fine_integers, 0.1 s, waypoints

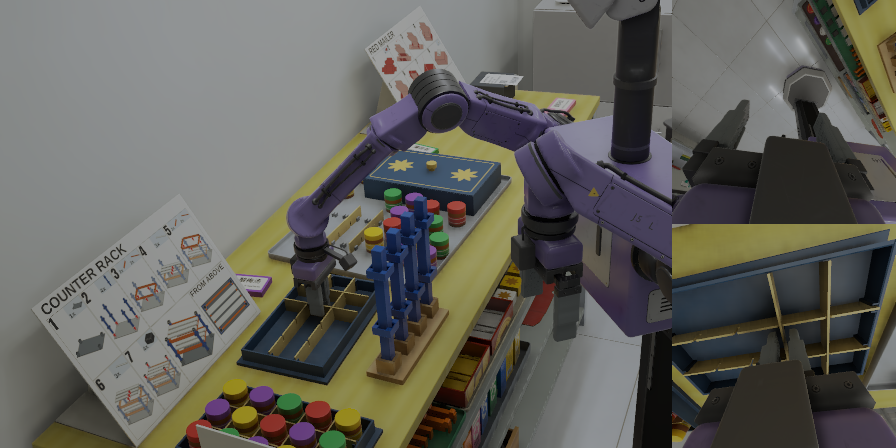R 566 -259 36, 0 0 -100, -61 -79 0, 17. L 332 302 347, 0 0 -100, -1 -100 0, 94. Base. Camera 739 1169 1035, -14 -86 -49, -97 21 -11
56611,-25893,3598,29721,-10073,-6,1708,33212,30189,34733,31404,-137,2,9400,0,0,0

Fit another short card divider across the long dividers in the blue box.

56563,-25958,5079,29723,-10075,-6,1708,33221,30178,34730,31416,1,4,9400,-1,0,1
